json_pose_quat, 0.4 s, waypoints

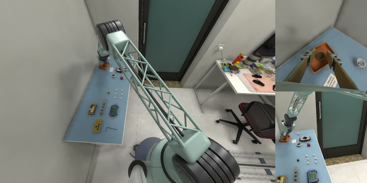R 1005 713 52, 51 37 -78, 59 -81 0, 51. Camera 51 214 845, 56 3 -83, 5 -100 0
{"arm": {"position": [1.005, 0.713, 0.052], "rotation": [0.104, -0.896, -0.293, -0.318], "gripper": 0.051}}

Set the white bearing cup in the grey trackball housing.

{"arm": {"position": [1.006, 0.710, 0.070], "rotation": [0.102, -0.896, -0.294, -0.317], "gripper": 0.058}}
